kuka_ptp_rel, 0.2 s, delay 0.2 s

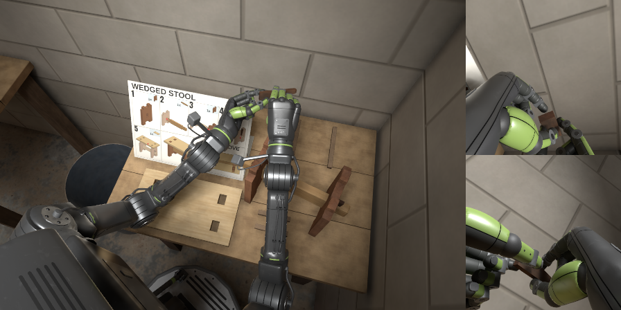R joints 44 -4 -31 84 18 -14 2, 647 109 390, 76 56 -33, 25 22 94, 6, tips 16 32 124, 16 59 126, 7 45 63, -10 43 56, -22 42 51. L joints 28 5 -20 113 -25 -55 145, 619 134 386, 84 -47 26, -54 -77 34, 14, tips 15 -26 125, 15 -67 126, 6 -43 74, -10 -40 66, -21 -39 60. Torso joints 475. Base. Camera 203 -159 1036, 33 32 -89, 67 -74 -2

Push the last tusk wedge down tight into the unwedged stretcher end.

R: GRIP(0.0)
L: GRIP(2.2)
L: SET_thumb({thumb_x 0.1, thumb_y -2.8, thumb_z 0.0})
L: SET_index({index_x 0.3, index_y 3.6, index_z 0.1})
